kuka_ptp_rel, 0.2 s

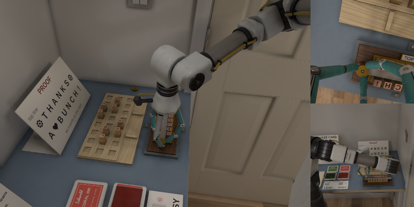R joints 48 65 -85 129 55 -76 152, 380 -260 54, 0 1 -100, 9 -100 -1, 18, tips 0 -15 198, 16 5 199, -12 10 199. Torso joints 488. Base. Camera 138 265 691, 36 -68 -64, -86 -50 5

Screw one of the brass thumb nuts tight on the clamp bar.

PTP_REL {A1 -0.25, A2 -0.29, A3 0.27, A4 0.02, A5 -0.15, A6 -0.73, A7 2.77}
GRIP(3.5)
SET_index({index_x -0.8, index_y 2.1, index_z 0.0})
SET_middle({middle_x -1.4, middle_y -1.4, middle_z 0.1})
